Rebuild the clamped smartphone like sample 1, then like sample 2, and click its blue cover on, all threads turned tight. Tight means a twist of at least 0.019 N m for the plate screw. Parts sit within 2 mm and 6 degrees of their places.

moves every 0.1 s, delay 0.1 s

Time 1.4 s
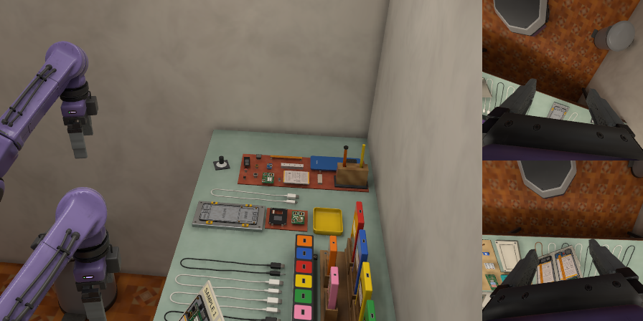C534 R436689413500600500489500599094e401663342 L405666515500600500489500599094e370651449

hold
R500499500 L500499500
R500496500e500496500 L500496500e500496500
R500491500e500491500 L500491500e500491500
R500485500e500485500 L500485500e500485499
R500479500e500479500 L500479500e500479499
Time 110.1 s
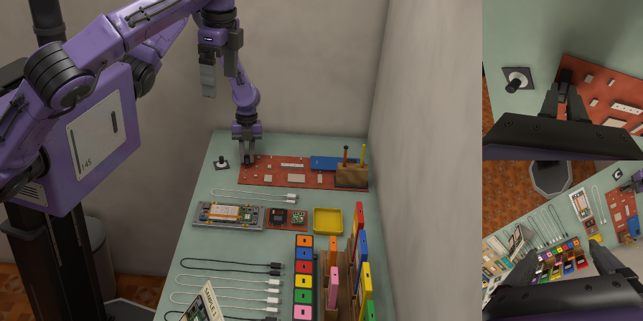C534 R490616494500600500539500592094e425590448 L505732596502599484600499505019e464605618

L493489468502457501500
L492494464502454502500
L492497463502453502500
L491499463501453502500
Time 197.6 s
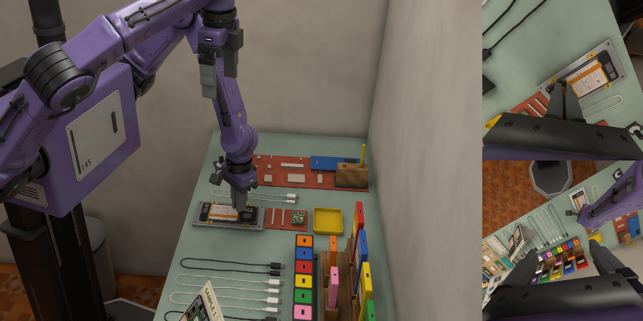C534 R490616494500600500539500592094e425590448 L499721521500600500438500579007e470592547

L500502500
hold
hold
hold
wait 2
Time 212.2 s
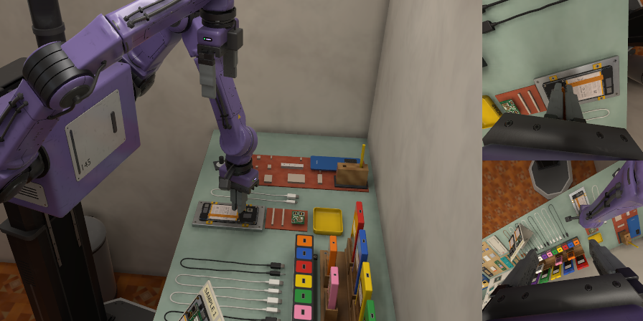C534 R490616494500600500539500592094e425589448 L499722521500600500422500562007e469592544

L500502500500574500500
L500502500500575500500
L500502500500574500500e520509531
L500502500500574501500
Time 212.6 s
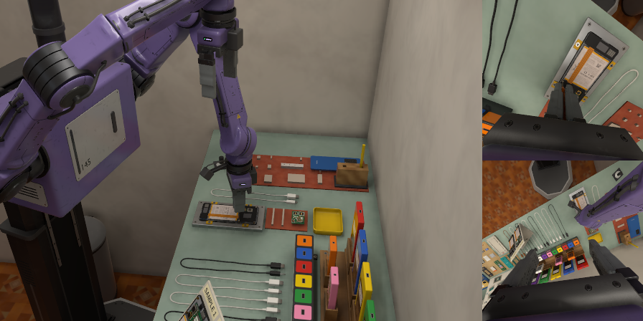C534 R490616494500600500539500592094e425590448 L499722521501600500489500599007e473593551

L500502500500574501500
L500502500500575501500
L500502500500575500500
L500502499500575500500e519519534
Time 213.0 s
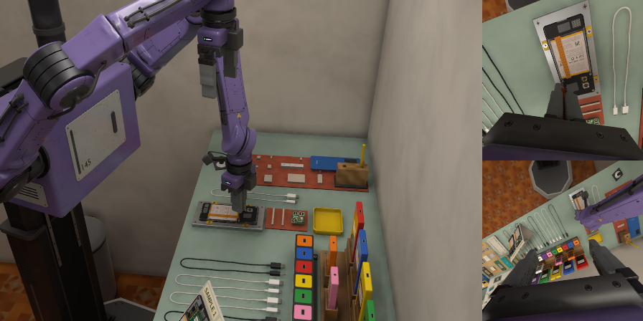C534 R490616494500600500539500592094e425590448 L499722521500600500555500583007e480596562

L500502499500574500500
L500502500500574500500
L500502500499574500500
L500502500499574500500e515525532
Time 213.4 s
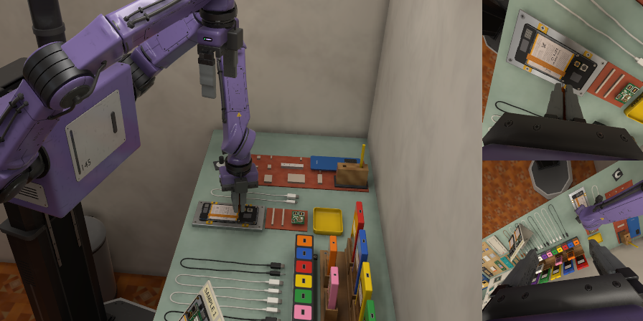C534 R490616494500600500539500592094e425590448 L499722521500600501600500509007e485602572

L500501500500574500500
L500502500500574500500
L500502500500574500500e510526525
L500501500500574500500
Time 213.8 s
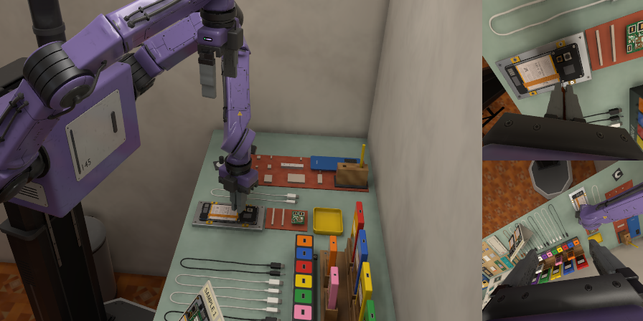C534 R490616494500600500539500592094e425590448 L499722521500600500576500435007e489608581

L500501500500574500500
L500501500500575500500e507523519
L500501500500575500500
L501501500499575500500
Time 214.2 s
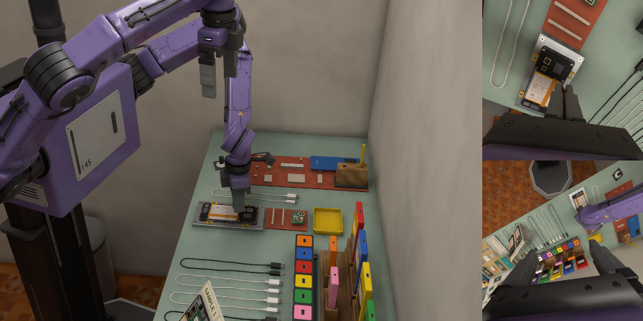C534 R490616494500600500539500592094e425590448 L499722521500600501507501400007e491615587

L500501500500574500500e504521515
L501501500500574500500
L501501500500574500500
L501501500500574500500e502518511
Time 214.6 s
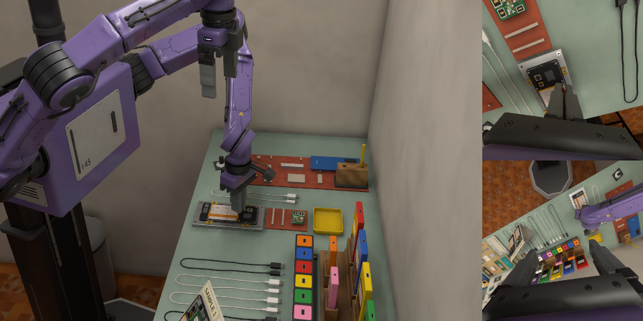C534 R490616494500600500539500592094e425589448 L499722521501600500433501426007e493622592

L501501500500570500500
L501501500500551500500
L501501500500530500500
hold
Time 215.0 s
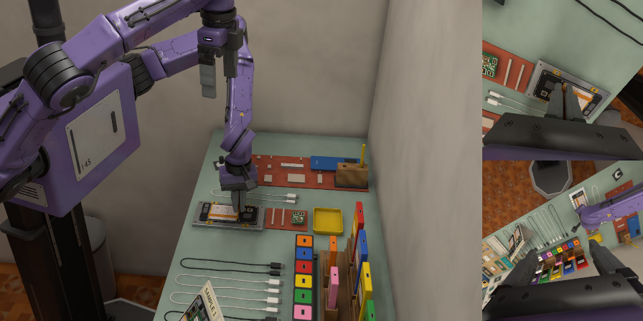C534 R490616494500600500539500592094e425589448 L499722521500600500400501491007e493626594

hold
hold
hold
L500499500
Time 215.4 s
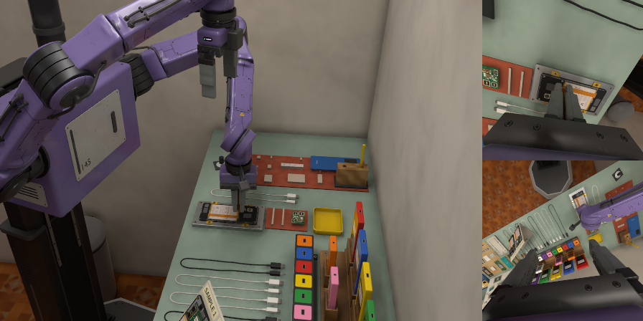C534 R490616494500600500539500592094e425589448 L499722521500600500400500502007e493627595

L501496500500496500500
L501496500500478500500
L501496500500456500500e498491498
L500498500500439500500e498488495
L500499500500431500500
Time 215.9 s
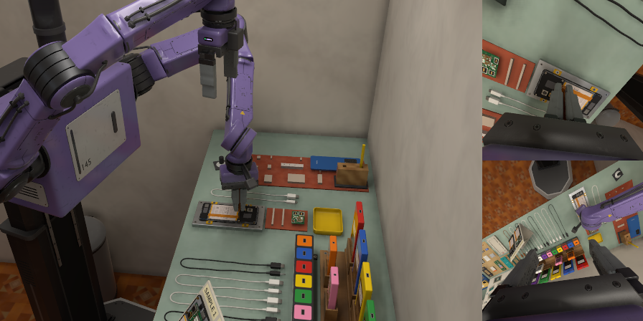C534 R490616494500600500539500592094e425590448 L499721521500600500403500475007e493625594

L500500499500428500500
L500500500500428500500e497482489
L500500500500427500500
L500499500500428500500e496483488
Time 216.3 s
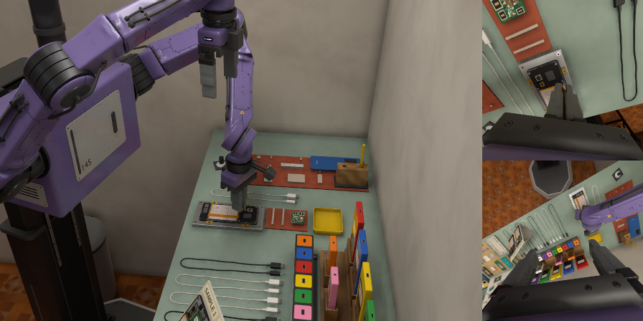C534 R490616494500600500539500592094e425590448 L499721521500600500448500415007e492620591

L499499500500427500500
L500499499500427500500e495480484
L500500500500427500500
L500500500500427500500e493479480
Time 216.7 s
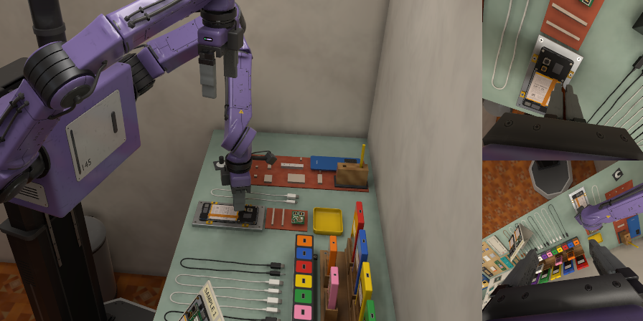C534 R490616494500600500539500592094e425590448 L499721521500600500524500403007e491614587

L500500499501428500500
L500500499501428500500e491478476
L500500500500428500500
L500500500500427500500
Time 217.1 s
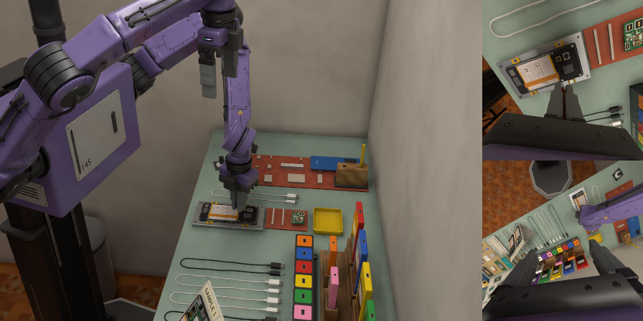C534 R490616494500600500539500592094e425590448 L499721521500600500586500449007e488607580

L500499500500427500500e486478472
L500499500500427500500
L500500500500428500500
L501500501500428500500
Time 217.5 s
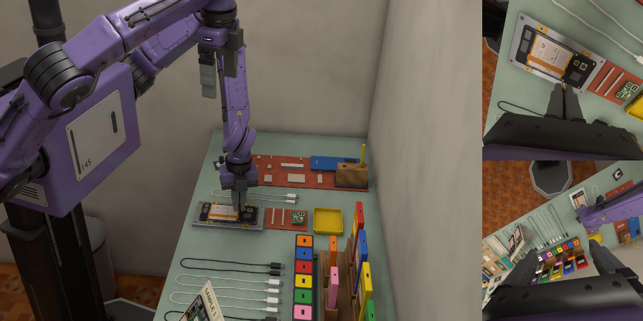C534 R490616494500600500539500592094e425590448 L499721521500600500597500526007e484600571

L501500500500428500500e483485469
L501499500500427500500
L500499500500427500500
L500500501500427500500
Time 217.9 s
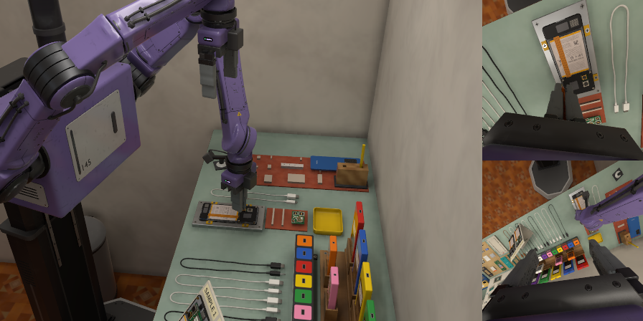C534 R490616494500600500539500592094e425590448 L499721521500600500549500587007e478595561

L500500501500428500500
L500500500500428500500e484494474
L500500500500428500500
L500500500500428500500
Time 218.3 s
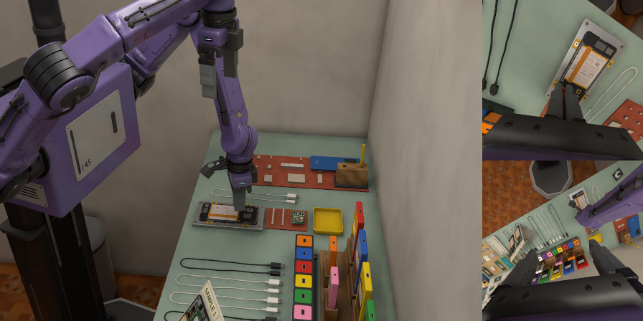C534 R490616494500600500539500592094e425590448 L499721521500600500472500596007e473592552

L500500500500428500500
L500500500500432500500
L500503500500450500500
L500505500500475500500
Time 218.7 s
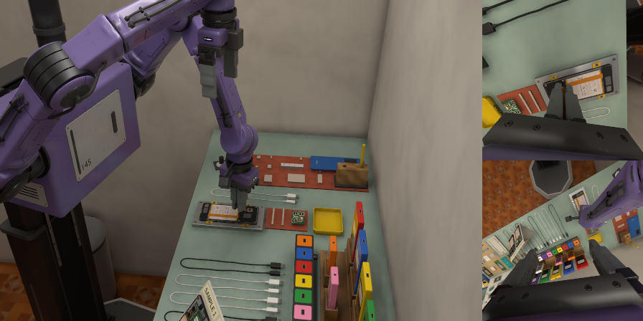C534 R490616494500600500539500592094e425590448 L499721521500600500413500549007e468591544

L500505500500510500500
L500503500500539500500e511502513
L500502500500559500500
L500502500500569500500
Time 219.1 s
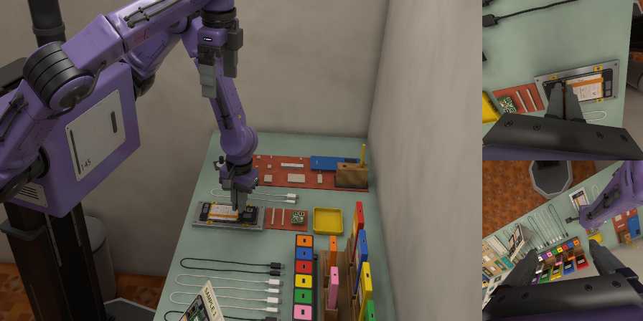C534 R490616494500600500539500592094e425590448 L499722521500600500417500556007e467592542

L500502500500572500500
L500502500500573500500
L500502500500573500500e519506528
L500502500500573500500
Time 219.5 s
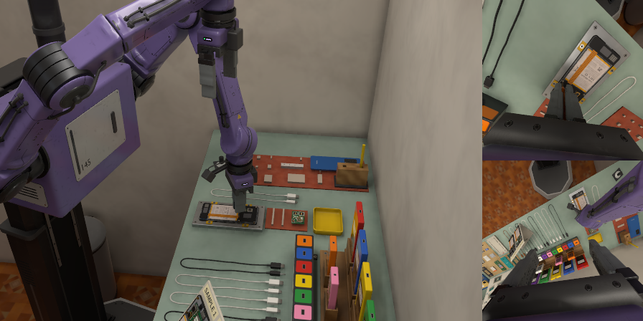C534 R490616494500600500539500592094e425590448 L499722521500600500479500598007e472593549

L499502500500572500500
L499502500500572500500
L500502500500572500500e520514533
L500502500500573501500
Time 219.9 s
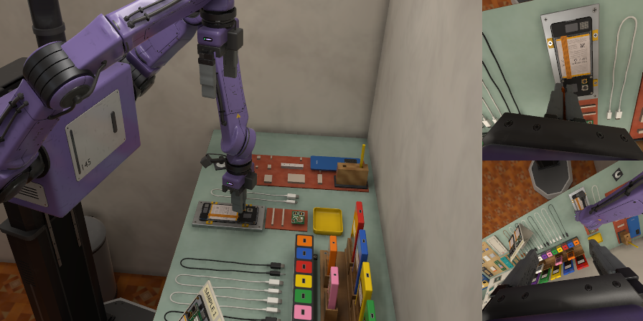C534 R490616494500600500539500592094e425590448 L499722521501600500553499585007e477595558

L500502500500573501500
L501502500500573501500
L500502500500573500500e517522533
L500502500500573500500
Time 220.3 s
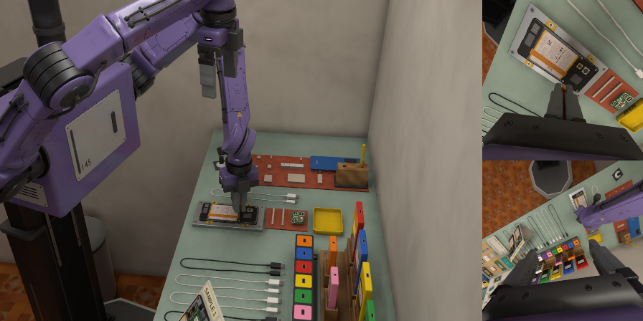C534 R490616494500600500539500592094e425590448 L499722521500600500597500523007e483600569

L500501500500573500500
L500501500500572500500
L500502500499572500500e512525527
L500502500499569500500
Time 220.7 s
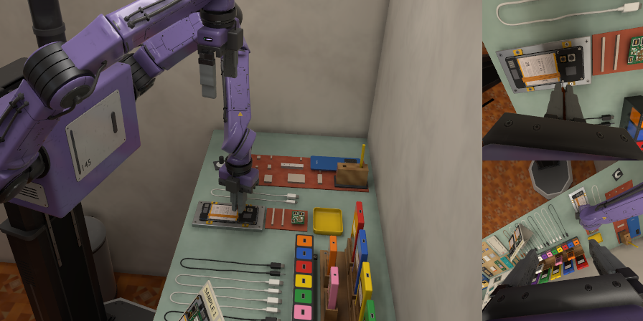C534 R490616494500600500539500592094e425590448 L499722521500600501586500448007e488606578

L500502500499551500500
L501503500500534500500
L501503500500536500500
L501503500500550500500e506518513
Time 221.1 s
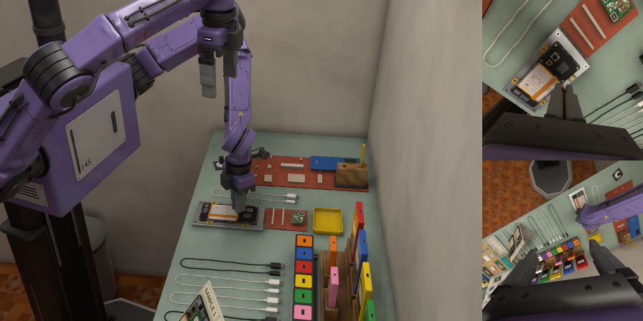C534 R490616494500600500539500592094e425590448 L499722521500600500547500412007e490612584

L500503500500566500500
L500503500500574500500
L501503501499577500500e505523517
L501503501499578500500
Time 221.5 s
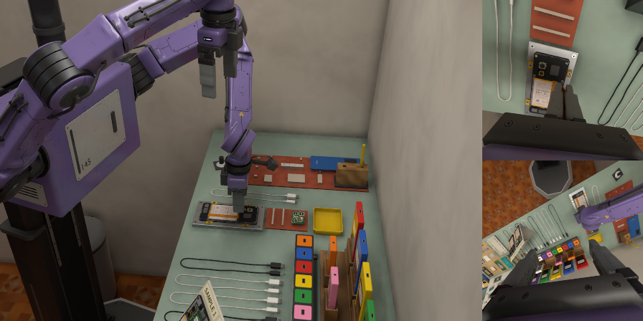C534 R490616494500600500539500592094e425589448 L499722521500600501482501402007e492616588

L501503501499578500500e503522516
L501503501500578500500
L501503500500578500500e503521511
L501503500500574500500
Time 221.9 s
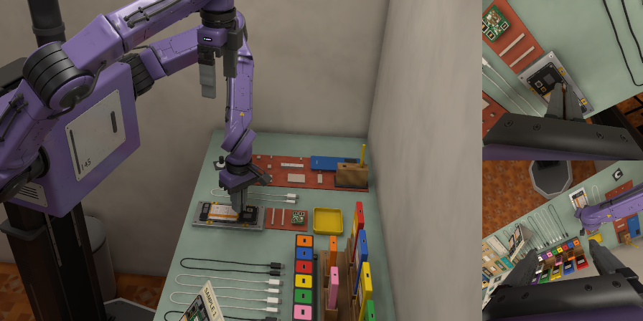C534 R490616494500600500539500592094e425590448 L499722521500600500415500447007e493623592

L501503500500554500500
L501503500500532500500
hold
hold
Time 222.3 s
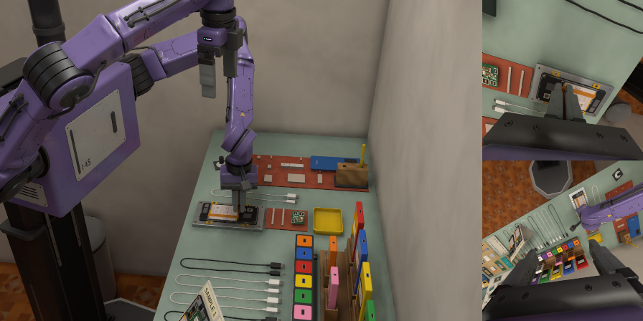C534 R490616494500600500539500592094e425590448 L499722521500600500400500500007e493627595

hold
hold
L501496503499496500500
L504489507499488500500
L511487518500470499500e490494521
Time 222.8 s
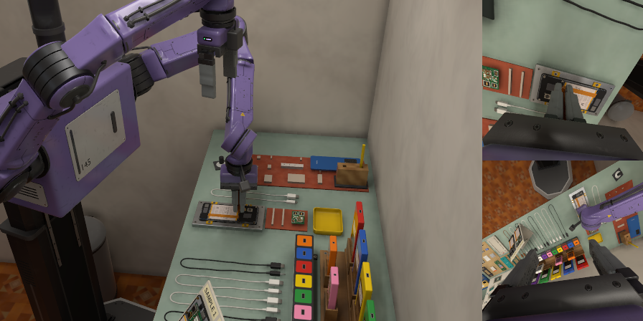C534 R490616494500600500539500592094e425590448 L499722521500600500400500502007e493627595

L518489531500451499500
L523495542501436500500
L526498547500429500500
L528500549500427500500e479500534
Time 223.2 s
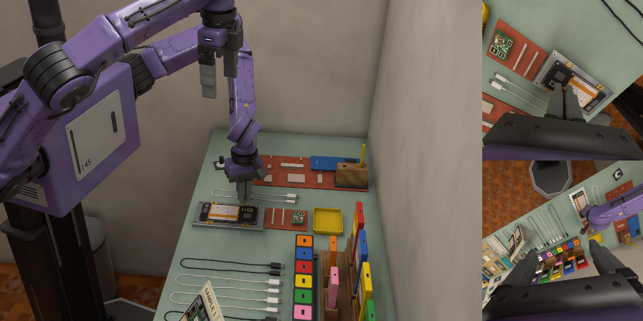C534 R490616493500600500539500592094e425589448 L504718529500600500408500460007e489625603

L528500549500426500500e479503531
L529500549501426500500e479504530
L528500549501425500500e480504526
L528500549501426500500e481505524
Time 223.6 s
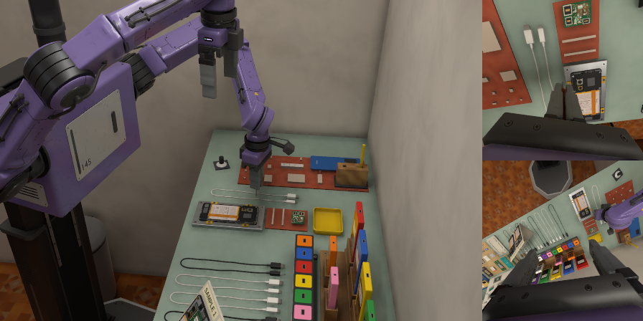C534 R490616494500600500539500592094e425590448 L512718544500600499465499406007e482625613

L529500549501425500500e483505520
L528500549500426500500
L529500549500426500500
L528500549501426500500
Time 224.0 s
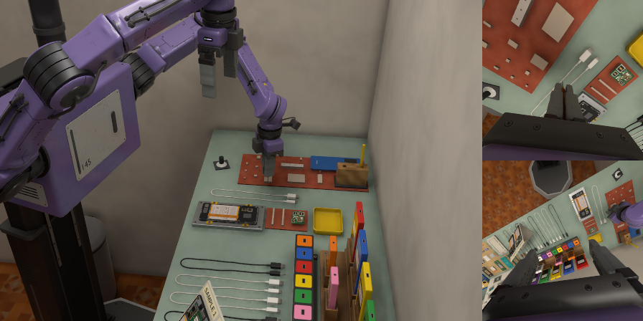C534 R490616494500600500539500592094e425590448 L521718560500600499545500410007e476627621

L529499549501425500500e490500509
L528499549501425500500e493500506
L528500549500426500500
L528501548500428500500
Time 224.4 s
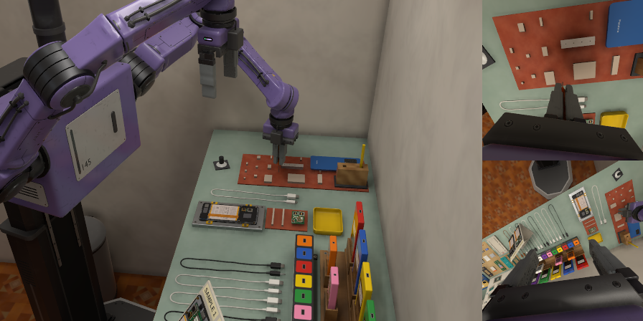C534 R490616494500600500539500592094e425589448 L530718575500600500596500471007e472628625

L526502546500431500500e502493496
L520506534501444500500e505495494
L512509521501459500500e506497494
L506509509501477500500e505498495
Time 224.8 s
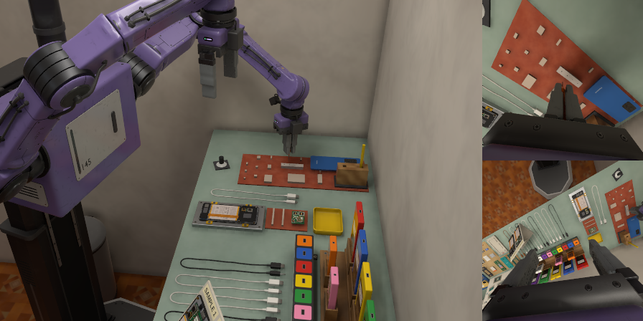C534 R490616494500600500539500592094e425590448 L539719590500600500589500545007e472626624

L502506504500489500500e503499497
hold
hold
hold
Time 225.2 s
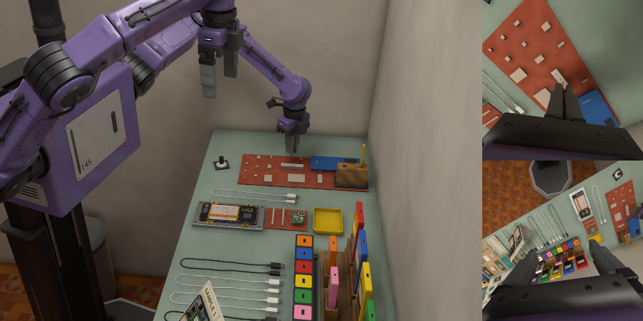C534 R490616494500600500539500592094e425589448 L540722592500600500578500562007e473626623

L498500498
L497501497
L497503497
L498504498
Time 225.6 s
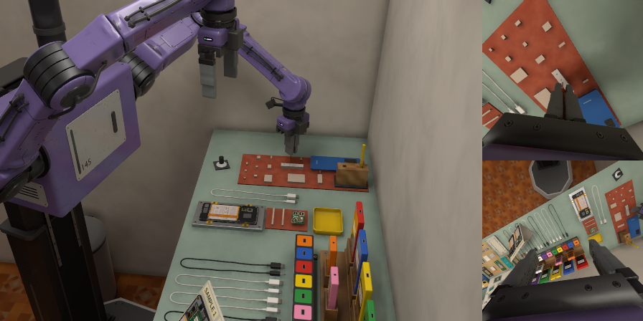C534 R490616494500600500539500592094e425590448 L540722592500600500578500562007e473626623

L498504499
L499504499
hold
L500503499
